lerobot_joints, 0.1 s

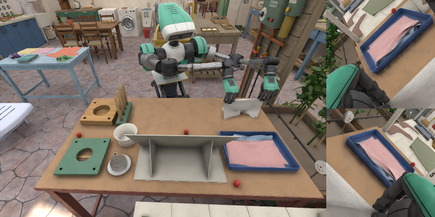R joints 109 -11 -89 63 -123 86 -98, 581 176 122, 3 0 -100, 99 -12 3, 0, tips 15 37 125, 21 50 125, 4 51 127, -13 47 122, -28 49 109. L joints 74 56 -37 79 78 -77 -17, 638 355 130, 2 0 -100, -87 48 -2, 0, tips 17 -35 124, 21 -48 125, 5 -47 126, -12 -47 122, -28 -49 110. Torso joints 163. Base. Camera 1170 -431 696, -74 22 -63, 32 95 -3
{"right_j1.pos": 109.0, "right_j2.pos": -11.4, "right_j3.pos": -89.5, "right_j4.pos": 63.2, "right_j5.pos": -123.0, "right_j6.pos": 86.2, "right_j7.pos": -97.9, "right_grip.pos": 0, "right_thumb_x.pos": 15.0, "right_thumb_y.pos": 36.6, "right_thumb_z.pos": 125.2, "right_index_x.pos": 20.5, "right_index_y.pos": 49.6, "right_index_z.pos": 125.4, "right_middle_x.pos": 4.4, "right_middle_y.pos": 50.8, "right_middle_z.pos": 126.7, "right_ring_x.pos": -12.8, "right_ring_y.pos": 47.0, "right_ring_z.pos": 122.0, "right_little_x.pos": -27.9, "right_little_y.pos": 49.2, "right_little_z.pos": 108.9, "left_j1.pos": 74.2, "left_j2.pos": 55.5, "left_j3.pos": -37.2, "left_j4.pos": 79.1, "left_j5.pos": 78.0, "left_j6.pos": -76.6, "left_j7.pos": -16.8, "left_grip.pos": 0, "left_thumb_x.pos": 16.6, "left_thumb_y.pos": -34.5, "left_thumb_z.pos": 124.4, "left_index_x.pos": 20.6, "left_index_y.pos": -48.0, "left_index_z.pos": 124.8, "left_middle_x.pos": 4.6, "left_middle_y.pos": -46.6, "left_middle_z.pos": 125.8, "left_ring_x.pos": -12.2, "left_ring_y.pos": -46.9, "left_ring_z.pos": 121.7, "left_little_x.pos": -27.7, "left_little_y.pos": -49.4, "left_little_z.pos": 109.6, "t1.pos": 163.4, "forward.pos": 0.0, "left.pos": 0.0, "turn_left.pos": 0.0}

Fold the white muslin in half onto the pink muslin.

{"right_j1.pos": 111.5, "right_j2.pos": -11.1, "right_j3.pos": -88.0, "right_j4.pos": 63.6, "right_j5.pos": -121.6, "right_j6.pos": 89.1, "right_j7.pos": -97.8, "right_grip.pos": 0, "right_thumb_x.pos": 16.5, "right_thumb_y.pos": 56.2, "right_thumb_z.pos": 118.3, "right_index_x.pos": 19.8, "right_index_y.pos": 40.0, "right_index_z.pos": 121.9, "right_middle_x.pos": 4.8, "right_middle_y.pos": 43.5, "right_middle_z.pos": 123.1, "right_ring_x.pos": -12.7, "right_ring_y.pos": 47.6, "right_ring_z.pos": 121.8, "right_little_x.pos": -27.9, "right_little_y.pos": 49.2, "right_little_z.pos": 108.9, "left_j1.pos": 76.1, "left_j2.pos": 55.4, "left_j3.pos": -36.6, "left_j4.pos": 79.7, "left_j5.pos": 77.9, "left_j6.pos": -78.5, "left_j7.pos": -15.9, "left_grip.pos": 0, "left_thumb_x.pos": 17.0, "left_thumb_y.pos": -51.4, "left_thumb_z.pos": 119.0, "left_index_x.pos": 19.6, "left_index_y.pos": -37.6, "left_index_z.pos": 120.7, "left_middle_x.pos": 4.6, "left_middle_y.pos": -41.4, "left_middle_z.pos": 122.4, "left_ring_x.pos": -12.2, "left_ring_y.pos": -47.6, "left_ring_z.pos": 121.7, "left_little_x.pos": -27.7, "left_little_y.pos": -49.7, "left_little_z.pos": 109.6, "t1.pos": 163.5, "forward.pos": 0.0, "left.pos": 0.0, "turn_left.pos": 0.0}
